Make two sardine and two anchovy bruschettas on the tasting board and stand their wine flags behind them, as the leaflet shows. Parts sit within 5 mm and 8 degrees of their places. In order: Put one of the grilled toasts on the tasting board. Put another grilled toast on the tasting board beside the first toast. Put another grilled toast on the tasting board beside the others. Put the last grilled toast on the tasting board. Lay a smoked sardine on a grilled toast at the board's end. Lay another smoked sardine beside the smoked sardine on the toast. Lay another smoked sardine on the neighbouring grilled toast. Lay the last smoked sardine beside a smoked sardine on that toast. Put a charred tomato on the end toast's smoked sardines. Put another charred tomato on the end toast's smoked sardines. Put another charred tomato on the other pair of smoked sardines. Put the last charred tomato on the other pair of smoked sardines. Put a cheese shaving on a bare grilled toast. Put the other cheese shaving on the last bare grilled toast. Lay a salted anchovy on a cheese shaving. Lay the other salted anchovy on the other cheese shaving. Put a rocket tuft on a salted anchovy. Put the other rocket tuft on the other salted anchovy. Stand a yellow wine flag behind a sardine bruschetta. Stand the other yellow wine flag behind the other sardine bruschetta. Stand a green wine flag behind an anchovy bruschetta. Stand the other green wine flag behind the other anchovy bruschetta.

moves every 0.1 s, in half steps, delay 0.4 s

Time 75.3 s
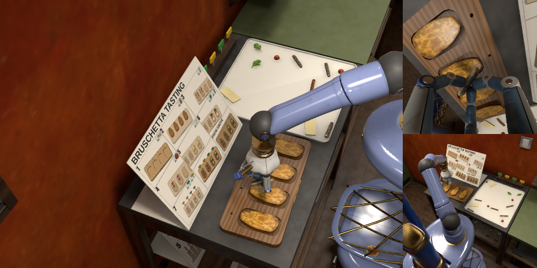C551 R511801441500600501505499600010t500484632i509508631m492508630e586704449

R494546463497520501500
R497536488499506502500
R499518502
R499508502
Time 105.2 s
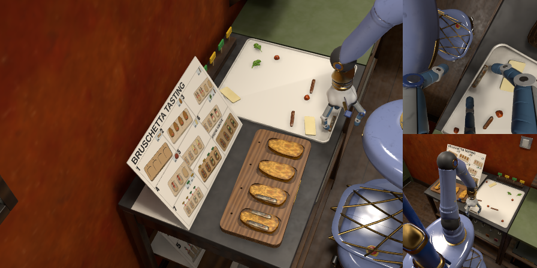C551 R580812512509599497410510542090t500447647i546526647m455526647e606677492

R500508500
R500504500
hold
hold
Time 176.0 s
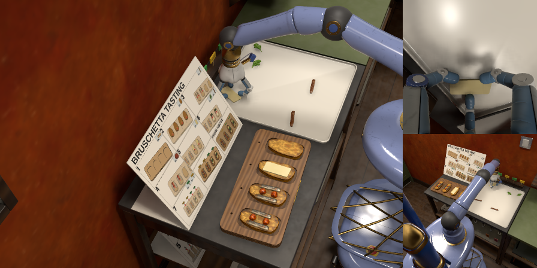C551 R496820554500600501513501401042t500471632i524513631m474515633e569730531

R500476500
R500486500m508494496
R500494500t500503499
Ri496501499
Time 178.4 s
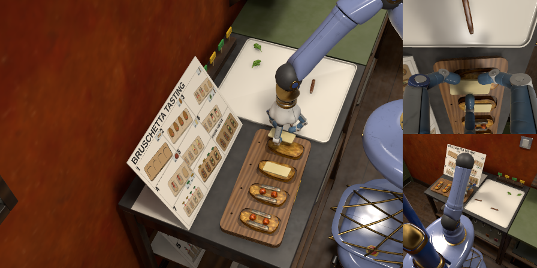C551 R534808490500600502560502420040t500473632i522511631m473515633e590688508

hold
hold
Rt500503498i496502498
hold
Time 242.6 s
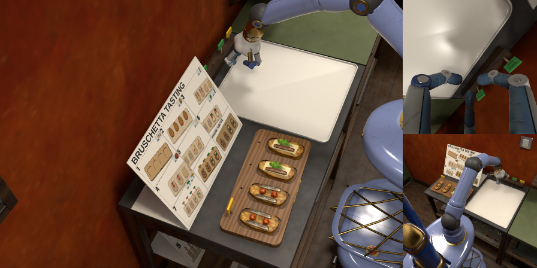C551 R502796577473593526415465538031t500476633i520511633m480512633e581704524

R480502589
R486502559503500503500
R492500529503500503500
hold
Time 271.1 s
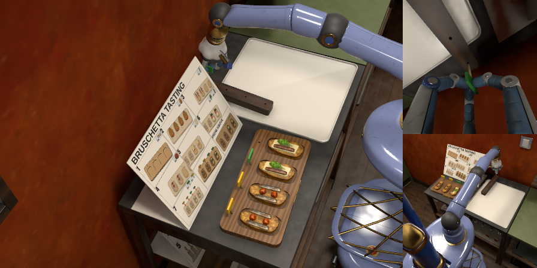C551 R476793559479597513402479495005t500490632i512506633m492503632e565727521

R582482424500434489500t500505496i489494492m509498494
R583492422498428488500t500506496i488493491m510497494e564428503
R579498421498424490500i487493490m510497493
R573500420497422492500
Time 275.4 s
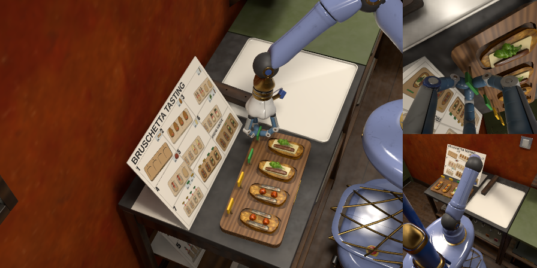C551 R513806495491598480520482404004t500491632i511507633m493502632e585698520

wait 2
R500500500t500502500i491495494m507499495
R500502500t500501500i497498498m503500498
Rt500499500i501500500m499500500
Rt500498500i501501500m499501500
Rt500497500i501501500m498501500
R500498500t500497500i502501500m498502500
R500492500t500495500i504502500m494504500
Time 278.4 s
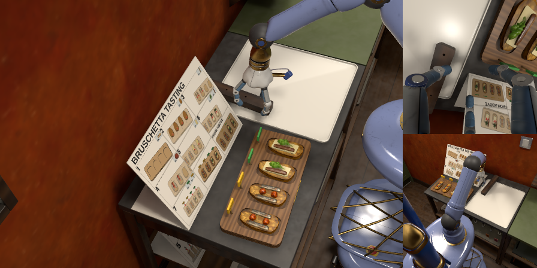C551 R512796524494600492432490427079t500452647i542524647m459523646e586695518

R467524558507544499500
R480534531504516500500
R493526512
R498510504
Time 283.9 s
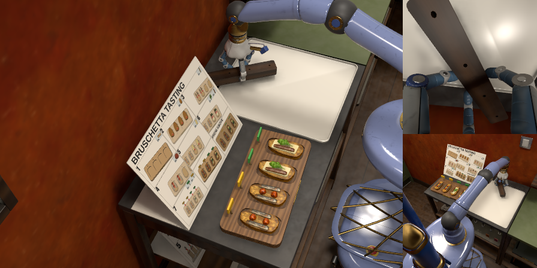C551 R501810573500600502434501425049t500469639i534520642m475510639e572731535

R468494534515452515500m510503497
R465494531515452517500
R465490526515452517500
R466494523513454516500
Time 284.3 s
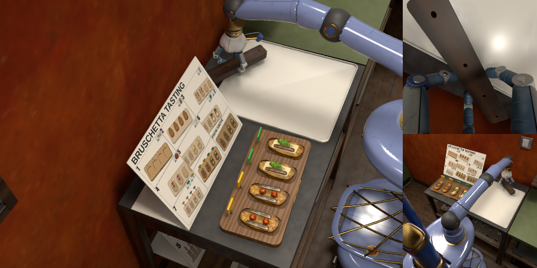C551 R496809582493599510465507407049t500469639i535520642m475510639e571737536

R473508517509466515500
R481522509504480510500
R490526502502492505500
R497520501
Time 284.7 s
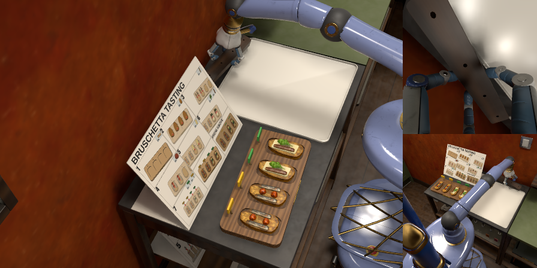C551 R487808589476596514501515401049t500470639i535519642m476510639e572738539

R500510500
R500504500
hold
hold
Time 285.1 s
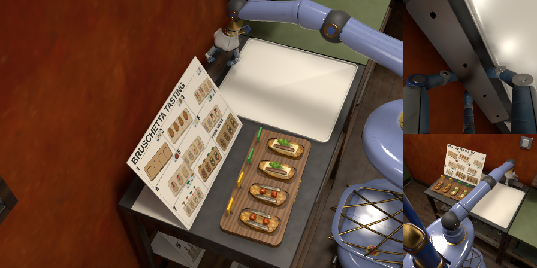C551 R486813590472595514507517402049t500470639i535519642m476510639e572741540

hold
hold
hold
Rt500503499i490494497m504501499
Rt500501500i499500500m501500500
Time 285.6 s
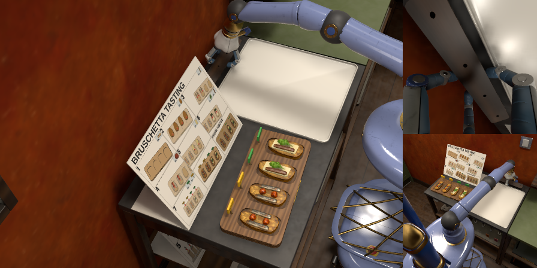C551 R485814590472595514507517402050t500469639i536520642m475510639e572741540

Rt500499501i501500501m499500501
Rt500498503i501500503m499501503
Ri501500504m498501504
Rt500499503i501501503m498502504
Rt500491505i506504502m491508505
Rt500486505i507505502m488511505
Rt500484504i508505502m487512503
Rt500493500i508506501m493506500
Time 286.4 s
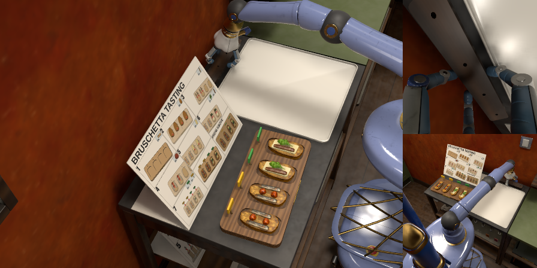C551 R485813590472595514507517402055t500467643i537521646m472511643e572741540

Rt500499499i509507501m498502499
Rt500502499i510507500m500500499
R501502498i511508500
R501500498
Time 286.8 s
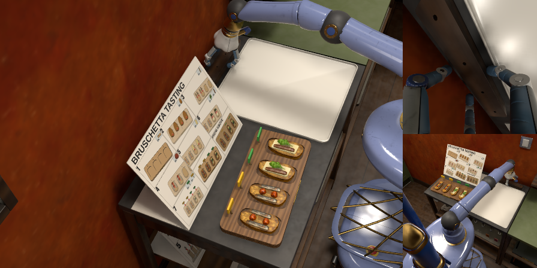C551 R485813590472595514507517402077t500451648i538521647m459523648e572741540

R503498499i512508500
R503498499i512508500
R503492499
R503484497i512507500
R506474496i510507499
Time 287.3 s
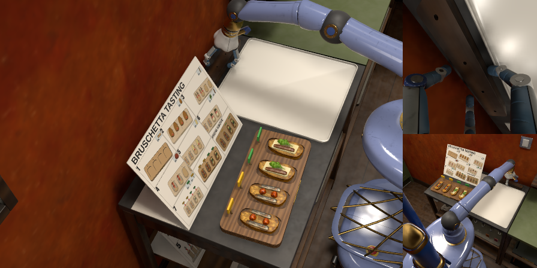C551 R485812590472595514507517402078t500453647i540523647m460523647e572741540

R508464497i506504499
R518450488499500497500i494496500
R539440475497498492500i491494500
R562436461493498486500i491494500
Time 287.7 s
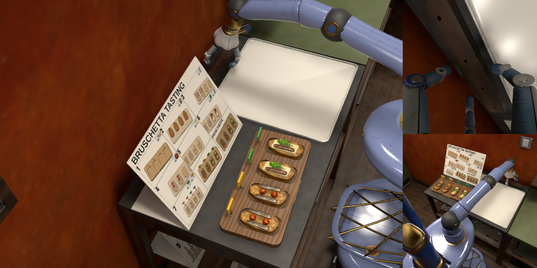C551 R486809589472595514506517402086t500453647i550529647m460523647e573738540

R580440449488500482500
R584448444489500480500
R580458449491500481500
R562470461491500485500
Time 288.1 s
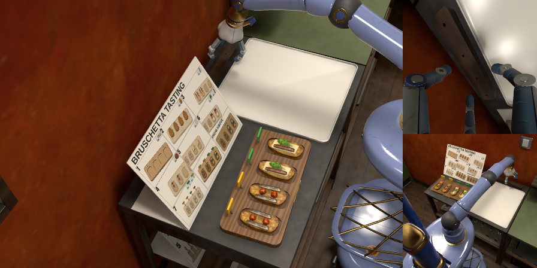C551 R496796583478597511508513401080t500453647i542525647m460523647e579722540

R541480474493500491500
R524488484494500493500
R512496492
hold
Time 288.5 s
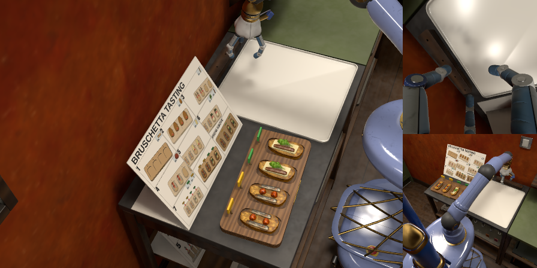C551 R511788574488599506508507401079t500453647i541524647m460523647e588706536

hold
hold
hold
hold
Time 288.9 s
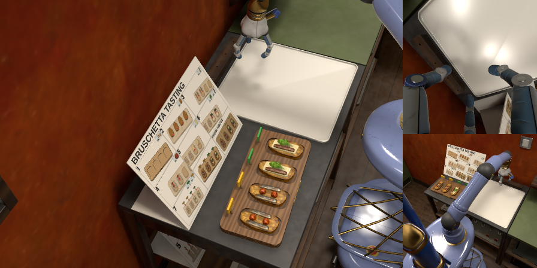C551 R513788572490599504508505400079t500453647i541524647m460523647e590703536

hold
hold
hold
hold
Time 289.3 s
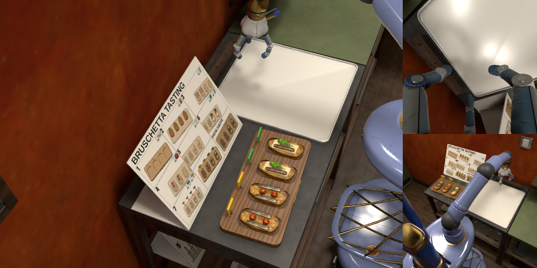C551 R513788572490599504508505400079t500453647i541524647m460523647e590703536

hold
hold
hold
hold
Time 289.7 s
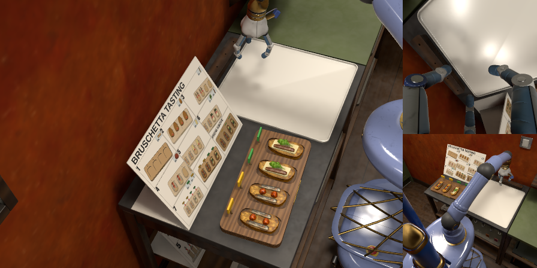C551 R513788572490599504508504400079t500453647i541524647m460523647e590704536

done
